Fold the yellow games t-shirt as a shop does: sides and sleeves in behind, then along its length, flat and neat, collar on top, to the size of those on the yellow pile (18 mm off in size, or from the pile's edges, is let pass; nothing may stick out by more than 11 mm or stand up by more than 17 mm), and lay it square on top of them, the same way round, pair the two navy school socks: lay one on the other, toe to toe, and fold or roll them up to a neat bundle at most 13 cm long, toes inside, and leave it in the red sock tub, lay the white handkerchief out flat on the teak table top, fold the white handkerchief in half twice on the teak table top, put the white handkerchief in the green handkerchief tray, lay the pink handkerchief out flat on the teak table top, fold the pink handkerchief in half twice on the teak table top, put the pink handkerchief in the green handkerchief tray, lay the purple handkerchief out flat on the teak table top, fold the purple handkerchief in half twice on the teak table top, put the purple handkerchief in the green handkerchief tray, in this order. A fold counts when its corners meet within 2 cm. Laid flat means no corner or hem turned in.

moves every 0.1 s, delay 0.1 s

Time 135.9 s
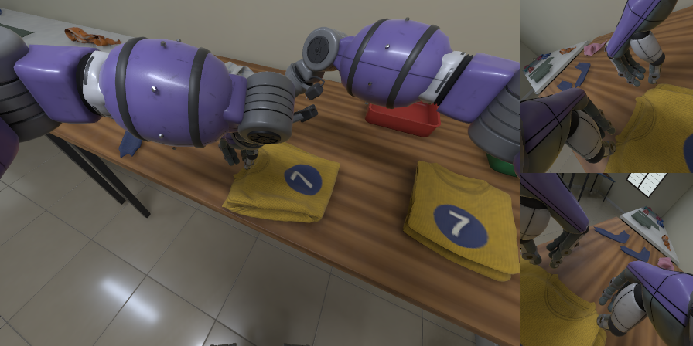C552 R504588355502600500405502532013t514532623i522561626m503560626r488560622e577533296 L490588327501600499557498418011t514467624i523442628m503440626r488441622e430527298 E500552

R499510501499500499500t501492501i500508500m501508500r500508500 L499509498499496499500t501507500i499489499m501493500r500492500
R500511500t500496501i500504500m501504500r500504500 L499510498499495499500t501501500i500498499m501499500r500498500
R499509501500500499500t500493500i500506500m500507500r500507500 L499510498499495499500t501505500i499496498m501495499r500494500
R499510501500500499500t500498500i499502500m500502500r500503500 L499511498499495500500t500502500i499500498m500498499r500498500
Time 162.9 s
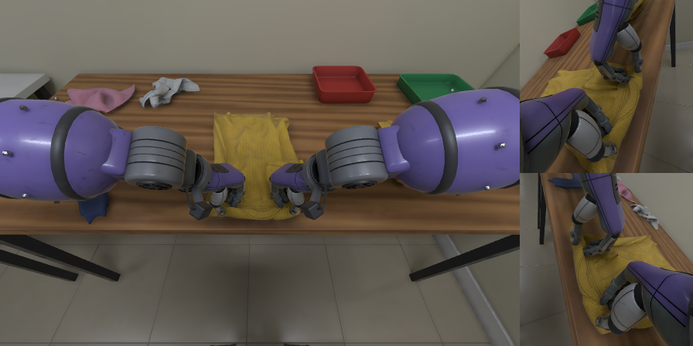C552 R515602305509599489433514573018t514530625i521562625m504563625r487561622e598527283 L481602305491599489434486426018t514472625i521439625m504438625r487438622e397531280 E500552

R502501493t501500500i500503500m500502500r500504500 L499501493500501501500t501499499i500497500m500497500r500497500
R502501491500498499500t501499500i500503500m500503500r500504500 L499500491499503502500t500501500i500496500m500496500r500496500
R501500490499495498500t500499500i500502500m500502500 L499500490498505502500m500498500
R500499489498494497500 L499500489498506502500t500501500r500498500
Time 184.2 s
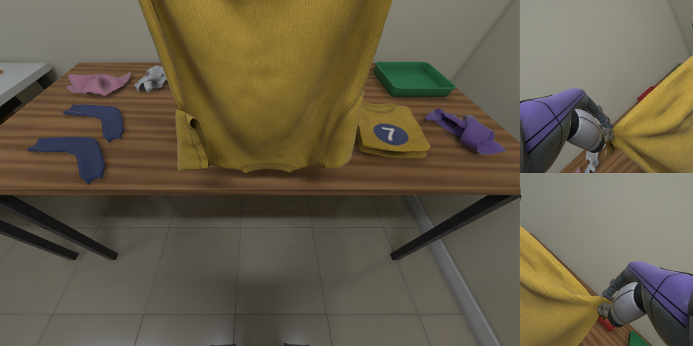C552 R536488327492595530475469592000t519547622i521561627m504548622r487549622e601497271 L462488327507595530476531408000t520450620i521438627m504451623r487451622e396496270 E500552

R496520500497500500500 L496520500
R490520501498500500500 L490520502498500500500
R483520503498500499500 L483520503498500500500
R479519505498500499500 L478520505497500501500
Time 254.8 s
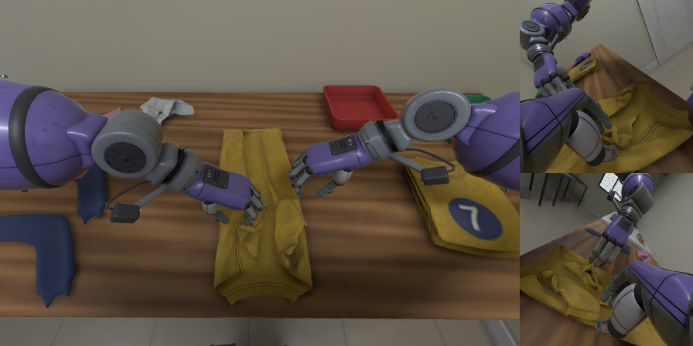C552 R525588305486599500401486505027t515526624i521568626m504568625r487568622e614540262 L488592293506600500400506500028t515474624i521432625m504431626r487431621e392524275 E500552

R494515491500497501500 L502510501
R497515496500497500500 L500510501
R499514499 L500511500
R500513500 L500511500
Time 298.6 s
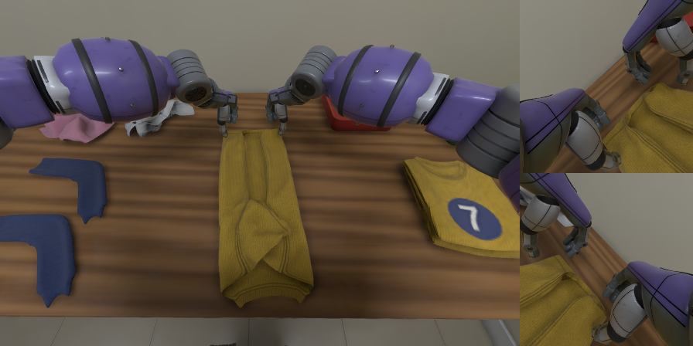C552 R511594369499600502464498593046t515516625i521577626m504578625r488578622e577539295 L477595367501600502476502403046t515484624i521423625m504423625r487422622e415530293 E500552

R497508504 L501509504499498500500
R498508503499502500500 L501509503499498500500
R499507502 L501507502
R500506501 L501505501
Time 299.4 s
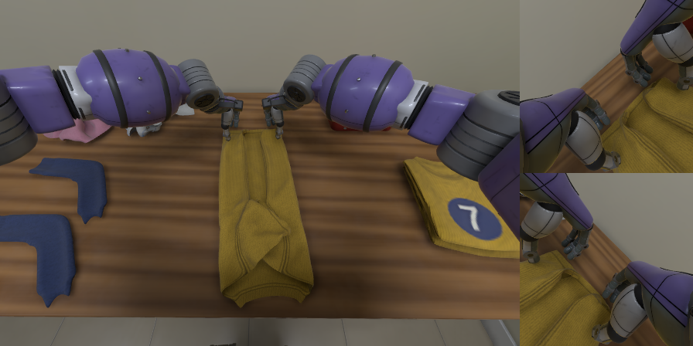C552 R510599370501600500468500595046t515516625i521577626m504578625r488578622e572542296 L477600369500600501480501402046t515484624i521423625m504423625r487422622e419533294 E500552

R500501500 L500501500
R500504499 L500503499
R500506498 L499506499
R500509497 L499509498
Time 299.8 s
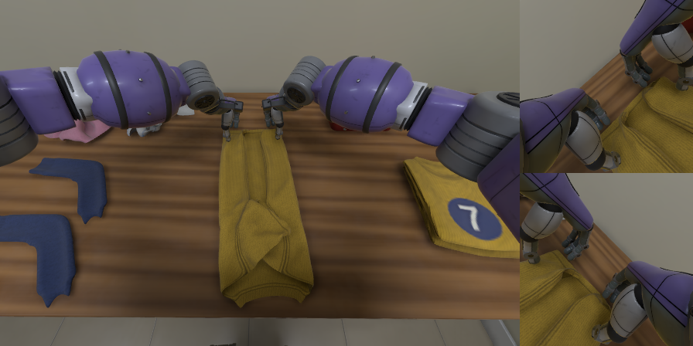C552 R510600370500600500467500594046t515516625i521577626m504578625r488578622e572542296 L477600369500600501480501402046t515484624i521423625m504423625r487422622e419533294 E500552

R501510498 L499510499
R501512499 L500510499
R500513500 L500511500
R499514500 L500513500
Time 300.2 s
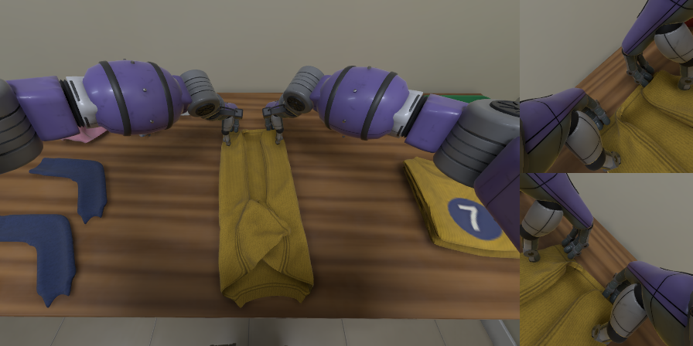C552 R510604369500600500467500595046t515516625i521577626m504578625r488578622e572544295 L477604368500600501480501402046t515484624i521423625m504423625r487422622e419535294 E500552

R500514500 L500514499
Ri500501500 L500512499
R500510500 L500509500t501500500m500499500
R500508500t501501500 L499508500
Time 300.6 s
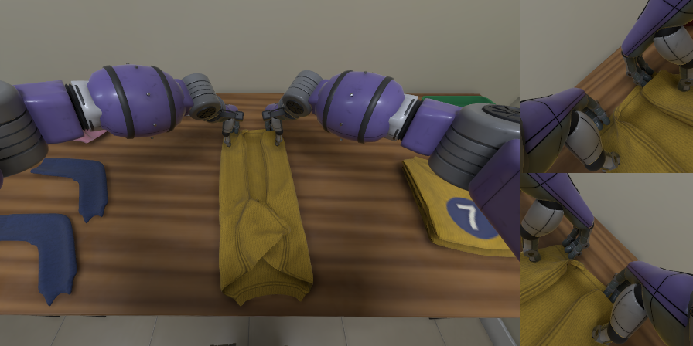C552 R510605370500600500467499595047t514515624i521577625m504577625r488578622e572546296 L477605369500600501480501402046t514484624i521423625m504423625r487422622e419537295 E500552

R501507499t501503500i500498500m500497500r500497500 L499507499t502498500i500502500m500501500r500502500
R501506498t501507500i500496500m500498500r500493500 L499505498t502493500i500503500r500506500
R501505498t502522496i500487498m500494499 L499505498t502479496i500511498m501506499
R501505497t504538489i500478495m500490497r500495500 L499505497t504464490i500521496m501511498r500504500
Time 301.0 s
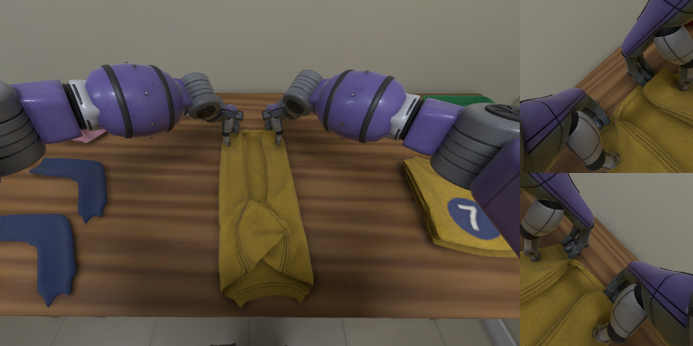C552 R510605369500600500467500595042t514518624i521575625m504575625r488574622e572546296 L477605368500600501480501402042t514481624i521424625m504424625r487426622e419537294 E500552

R502504497t505543482i499474492m501486496r500496500 L499504497t505459483i499525493m500514497r500504500
R502503497t504529487i499481494m501487497r500493500 L499503497t504471486i499520493m500513497r500506500
R502503497t502513495i499486496r500492500 L498502497t502487495i499513496m500509499r500508500
R501503497t502508498i500487497m500494500r500493500 L498503496t501493498i500511497m500504500r500507500
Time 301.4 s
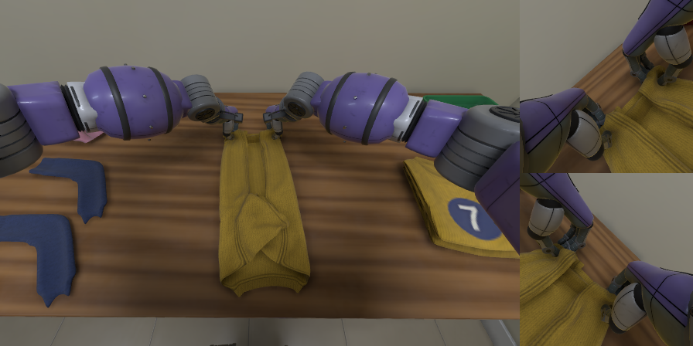C552 R510605368500600500467500594002t516546618i520562623m505564623r488567622e573546295 L477606367500600501480501402000t517453617i520438623m504438622r487432622e418537294 E500552

R501504497t501504499i500489497r500495500 Lt501497500i500510498m500502501r500506500
R502504496t501503500i500490498m500495500r500495500 L498504497t500500502i500509499r500505500
R502505496i500489497 L498504496t500499501m500502501r500504500
R502505496m500495499r500497499 L498505496t500497500i500509498m500503500r500504500
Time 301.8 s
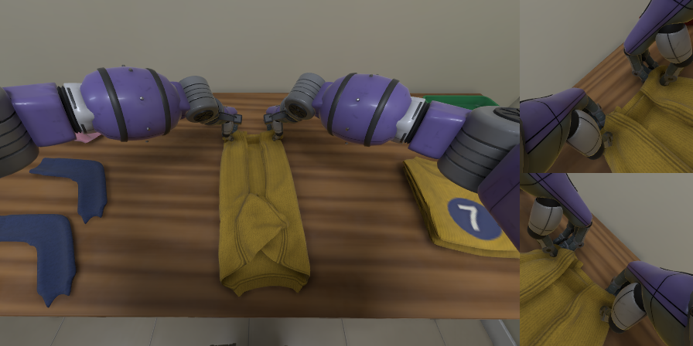C552 R510605367500600501467499594003t516544620i521562625m505562624r488560622e574546294 L477605366500600502479502402000t517455619i521439624m504440623r487439622e417537293 E500552

R502505496t501509497i499487496m500494498r500498499 L499505496t500493498i500511497m500505500r500504500
R502505496t503522488i499480492m500490496r500498500 L499505496t502480490i499519493m500508497
R503505497t504528484i499476490m500488495 L498505496t504473483i499524489m501511495r500502500
R503505496t504528483i499475489r500498500 L498505496t504472482i499525488m501511495r500502500
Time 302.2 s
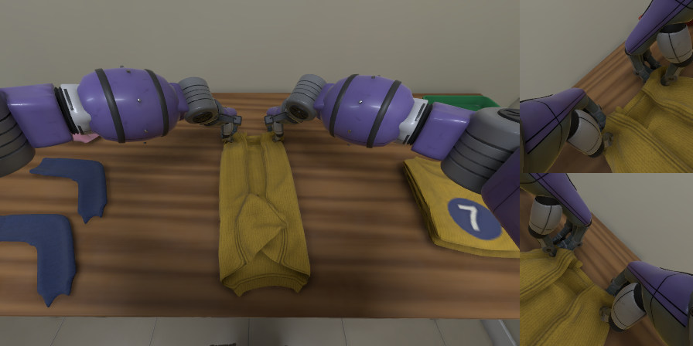C552 R511605366500600501467499594001t516545620i521561625m504560624r488557622e576546294 L477605365501600502479502402000t517454620i521440625m504443624r487444622e416537293 E500552

R503504496m500488495 L497505496
R503505497t505528483i503473488m501488495r500498500 L497504496t504472483i500526489r500502500
R503505497 L498505496i500527488m500511495
R503505496t505529483m501487495r500498500 L498505496t504472482
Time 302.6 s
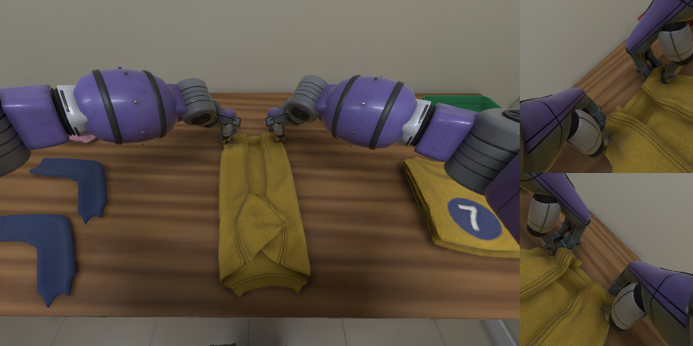C552 R511605365500600501467499594000t516545620i518561625m504559624r487556622e577546294 L476605363500600502479502402000t518453620i522439625m505444623r487446622e415537292 E500552

R502505496i501472488 L498505496t503471482i497528488m500510496r500502500
R502505496m501487494 L498505496i498529487m501510496
R502505496t505529482i500471487m501487494r500498500 L498505496
Rt505530482m501486494 L498505496t503470481m501510495r500501500
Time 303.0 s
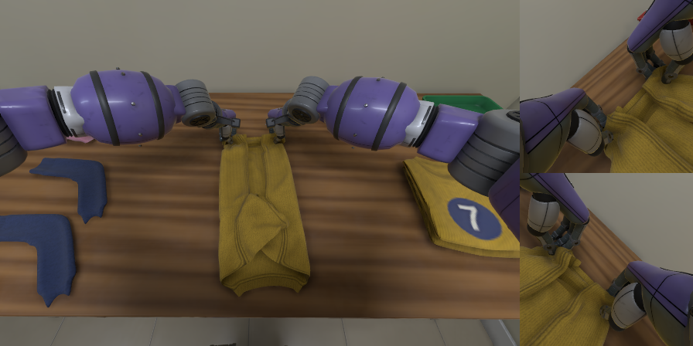C552 R511605364499600501467499594000t516546620i519561626m504559625r487554622e578546293 L476605362501600502479502402000t518452620i521439626m504446624r487448622e414537292 E500552

R502505498
Ri498471487 Li498530487
Rr500499499 Li498530486r500501500
R501505499t503531481i498470486m501486493 L498505499m501510495
Rr500499500 Lt504469480i498530486m501510495
Rr500499500
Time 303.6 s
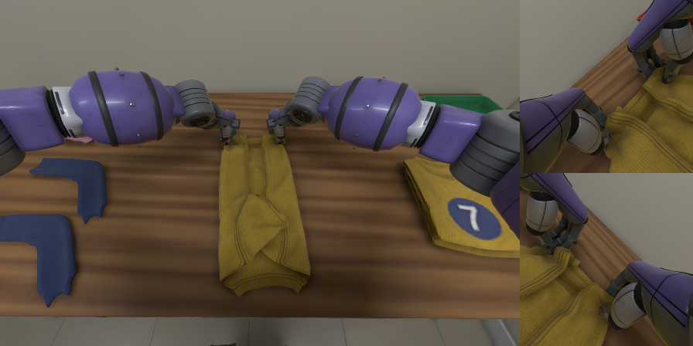C552 R512605363499600501467499594000t517545620i521561626m504558625r487552621e578546293 L476605362501600502479502402000t518452620i521439626m503447623r487449622e414537292 E500552

L498505499r500501500
R502504499 L498504499i498531486m502510495
R501499499 L498499499498500501500
R501493499 L498493499
R501488498499500499500m501486493 L499488498t503468479i498531485
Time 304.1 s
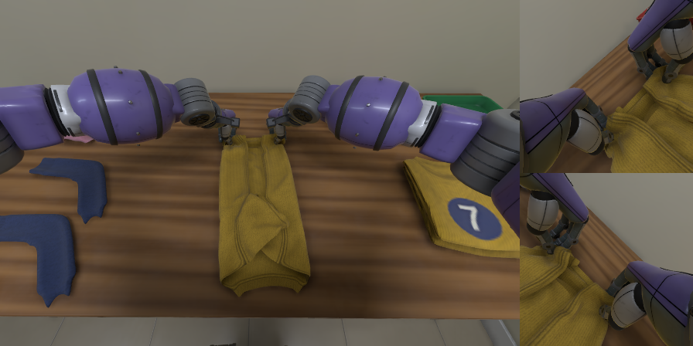C552 R512604363500600500467500594000t517546621i520561626m504558625r487552622e578546293 L476604361500600500479500402000t518453621i521440627m505448624r487450622e414536291 E500552

R501484497t504532480 L499484497499500501500
R500482496 L500482496
R500480495i499469486r500499500 L500481495
R501480494 L500481493
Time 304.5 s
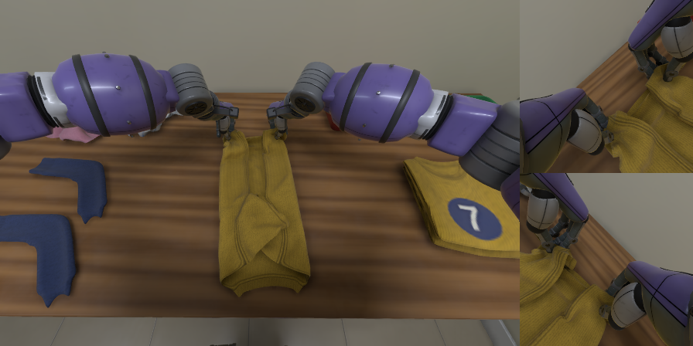C552 R512597361501600500467500594000t517546621i520561626m504557625r487552622e580543293 L476597360499600499479499402000t518453621i521440627m505448624r487450622e412533291 E500552

R501481491499500500500 L500481491
R500481490m501486493 L501481490e496487498
R501481490 L501482488499500500500
R501484490 L501484489
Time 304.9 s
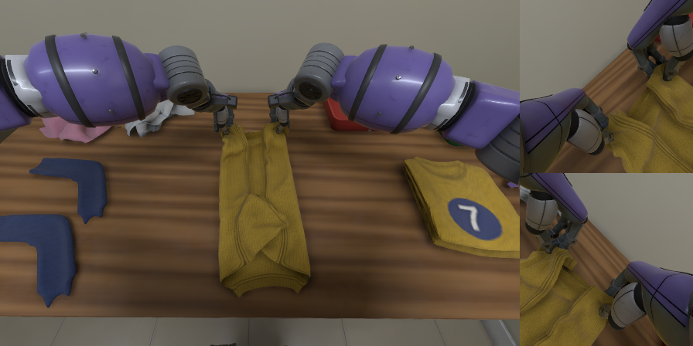C552 R512589358500600499467501594000t517545621i521561627m504557625r487551622e582540292 L476589356499600499479499402000t518453621i521440627m505448624r487450622e410529290 E500552

R501487491r500499500 L500487490
R500492494e504493499 L500491494
R500498498
hold
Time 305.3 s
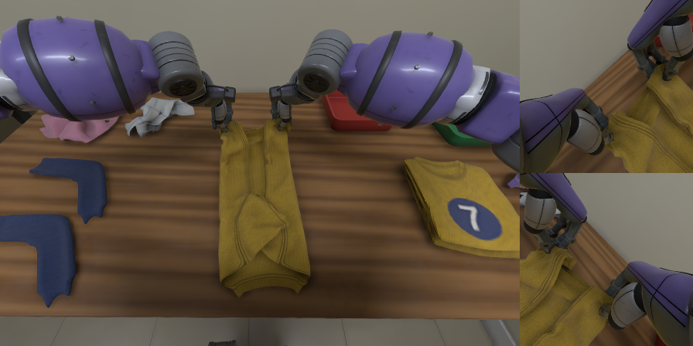C552 R512584354500600499467501594000t517545621i521561627m503557625r487551622e585537291 L476584352499600499479499402000t518453621i521440627m505448624r487450622e408526288 E500552

hold
hold
hold
B495500500
B484499500
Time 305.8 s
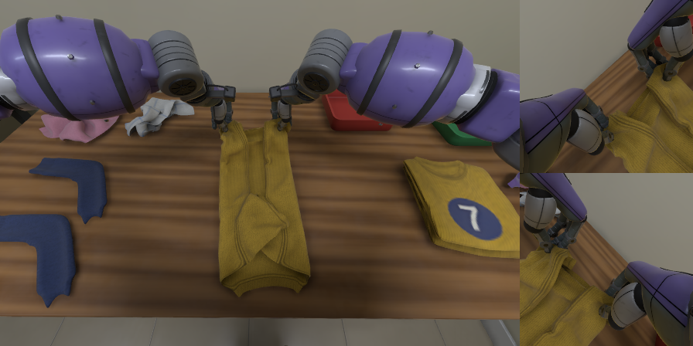C552 R512585354501600499467501594000t517545621i521561627m503557625r487550622e585536291 L476584352499600499479498402000t518453621i521440627m505448624r487450622e408526288 E500552

B470497500
L501498497 B456496501
B446496501
B441496501
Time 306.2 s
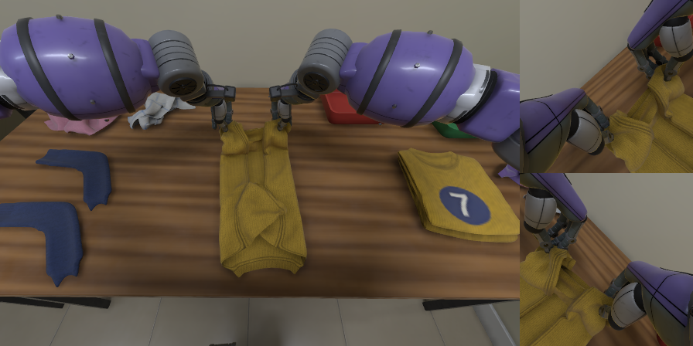C552 R512585354501600499467501594000t517545621i521561627m503557625r487550622e585536291 L476585352499600498479498402000t518453621i521440627m505448624r487450622e408526288 E500552

B439495500
B441495500
B447496500
B457497501
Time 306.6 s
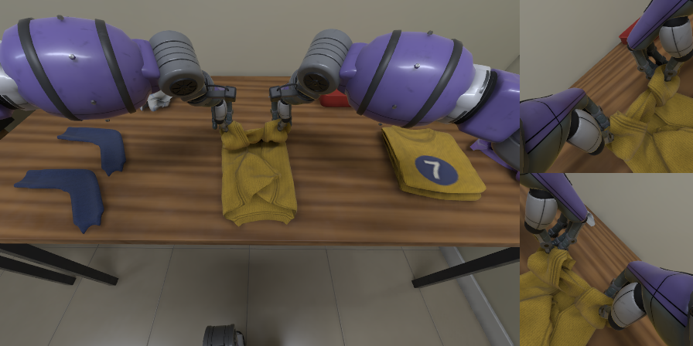C552 R512585354501600499467501594000t517545621i521561627m503557625r487550622e585536291 L476585353499600498479498402000t518453621i521440627m505448624r487450622e408526288 E500552

B468497501
B482498500
hold
hold
